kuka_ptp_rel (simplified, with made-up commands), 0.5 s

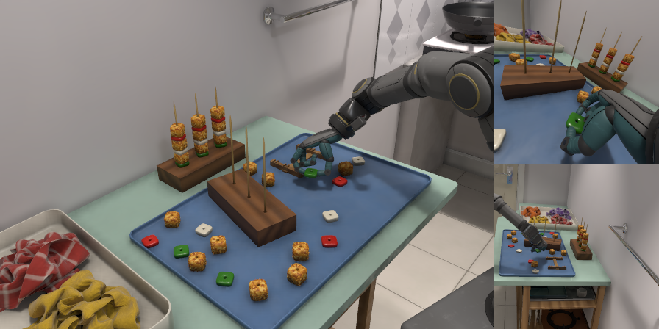R joints -10 32 -20 90 62 65 -67, 524 103 39, -30 36 -88, 78 63 -1, 14, tips 14 20 91, 15 56 92, 6 37 55. Torso joints 384. Base. Camera -141 634 578, 75 -42 -51, -51 -86 -5

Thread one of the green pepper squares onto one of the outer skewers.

PTP_REL {A1 -13.25, A2 -4.39, A3 -5.97, A4 -9.24, A5 -7.05, A6 -8.04, A7 32.23}
GRIP(9.8)
